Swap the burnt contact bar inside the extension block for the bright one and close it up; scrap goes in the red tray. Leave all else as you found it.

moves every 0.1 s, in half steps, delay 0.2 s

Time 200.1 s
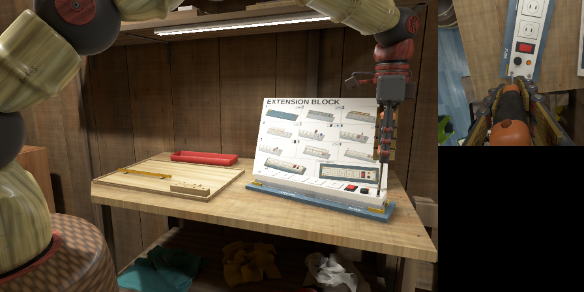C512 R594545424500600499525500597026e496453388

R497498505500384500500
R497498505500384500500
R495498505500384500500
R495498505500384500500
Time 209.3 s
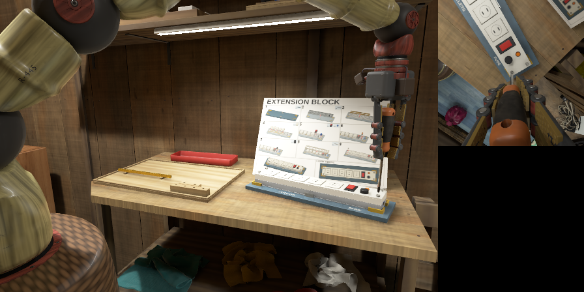C512 R592543424499600500598501520026e496451388

R496494499
hold
R496496499500500500500
hold
R498500500
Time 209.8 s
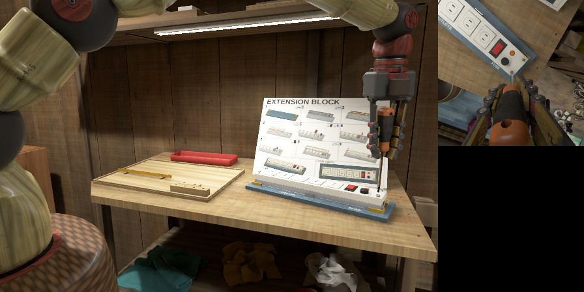C512 R592543423500600500600500509026e495451388

R498508500
R498510500500474500500
R498504498500428500500
R500498498500396500500
R502498500500386500500
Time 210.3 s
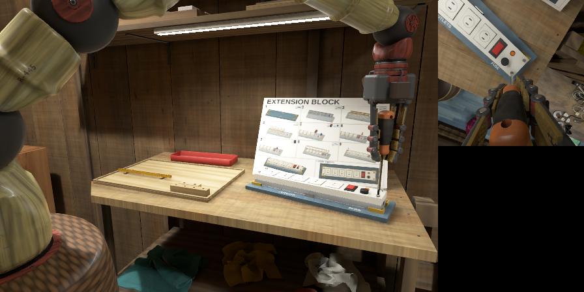C512 R593545423500600500597500524026e496452388

R502498502498384500500
R502498502500384500500
R502498502500384500500
R499498504500384500500
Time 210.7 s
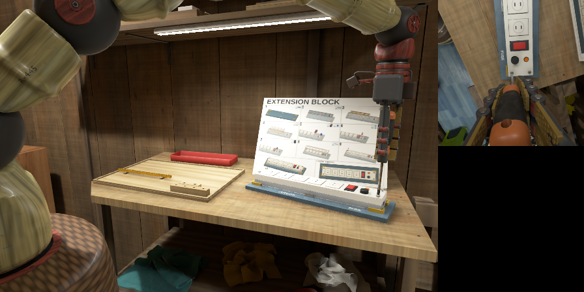C512 R594545424500600499546501589026e497453388

R499498506500384498500
R497498505500384498500
R497498505500384500500
R495498505500384500500
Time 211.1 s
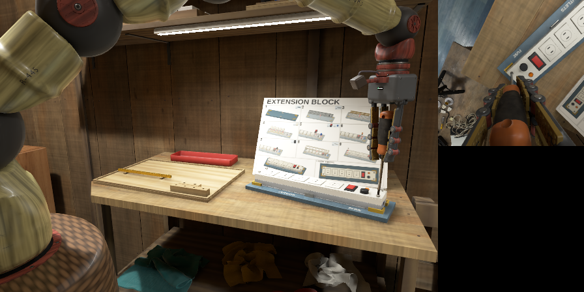C512 R594545425500600500461500592026e497454389

R493498505500384500500
R493498505500384498500
R491498504500384500500
R491498502500384500500
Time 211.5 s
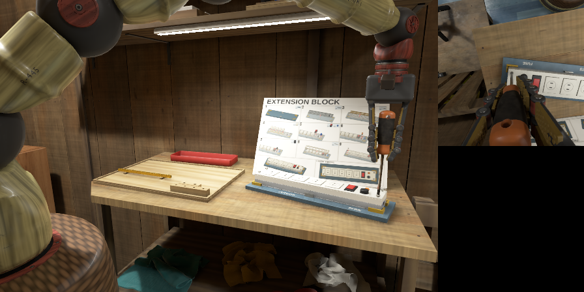C512 R594544426500600500405500530026e497453389

R491498502500384500500
R490498500500384500500
R490498498500384500500
R490498498500384500500
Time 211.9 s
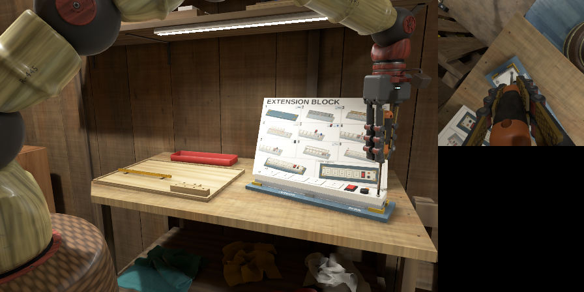C512 R593544426500600500416500446026e496452389

R493498496500384500500
R493498496500384502500
R495492497500414502500
R494484499
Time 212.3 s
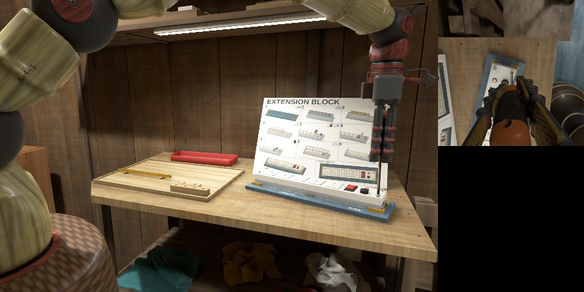C512 R592544425500600500487500401026e495452389

R496480501500522500500
R498484502500574498500
R500492502500604498500
R502496502502614500500
